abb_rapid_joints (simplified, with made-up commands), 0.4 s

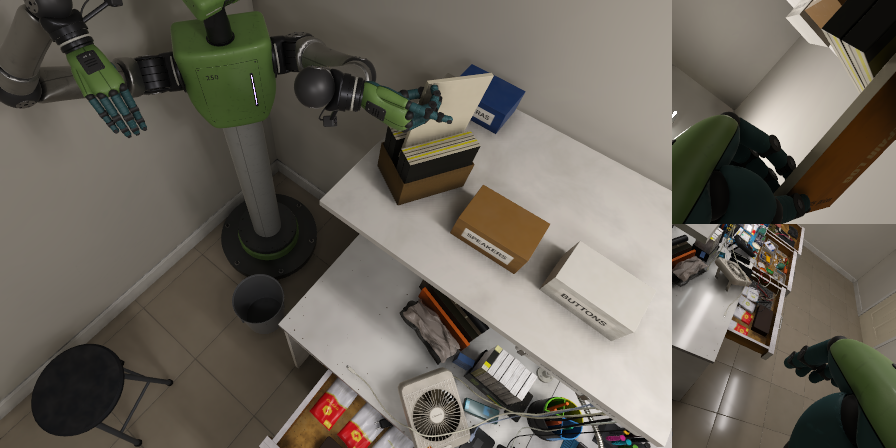R joints 131 49 -69 95 -74 105 -148, 413 -216 1449, 0 0 -100, 92 40 0, 96, tips 15 -12 123, 21 106 124, 4 106 125, -13 107 122, -28 104 102. L joints 114 18 -70 53 -3 -106 -46, 629 368 1554, -22 97 6, -96 -23 17, 2, tips 20 -33 126, 23 -52 122, 3 -48 120, -11 -45 114, -39 -123 85. Camera 1136 29 2094, -47 15 -87, 26 96 3
T_ROB_R: MoveAbsJ [131.0,49.3,-69.1,94.8,-73.5,104.6,-148.0], v10, fine, tool0;
T_ROB_R: g_MoveTo 96.0;
T_ROB_R: Set_thumb [14.9,-12.0,123.1];
T_ROB_R: Set_index [21.1,105.6,124.2];
T_ROB_R: Set_middle [3.9,106.3,125.3];
T_ROB_R: Set_ring [-12.5,106.7,121.6];
T_ROB_R: Set_little [-28.2,104.4,102.2];
T_ROB_L: MoveAbsJ [114.0,17.9,-70.2,53.1,-3.4,-105.5,-45.6], v10, fine, tool0;
T_ROB_L: g_MoveTo 2.0;
T_ROB_L: Set_thumb [20.1,-33.0,126.4];
T_ROB_L: Set_index [23.1,-51.7,122.3];
T_ROB_L: Set_middle [3.4,-48.2,119.7];
T_ROB_L: Set_ring [-10.6,-44.6,113.6];
T_ROB_L: Set_little [-38.8,-123.4,84.6];

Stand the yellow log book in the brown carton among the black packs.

T_ROB_L: MoveAbsJ [108.1,21.8,-70.2,62.5,-4.2,-109.9,-42.7], v150, fine, tool0;
T_ROB_L: g_MoveTo 0.0;
T_ROB_L: Set_thumb [18.2,-55.7,119.2];
T_ROB_L: Set_index [20.5,-40.5,116.9];
T_ROB_L: Set_middle [4.6,-42.3,116.2];
T_ROB_L: Set_ring [-10.5,-44.1,113.1];
T_ROB_L: Set_little [-38.8,-123.3,84.7];
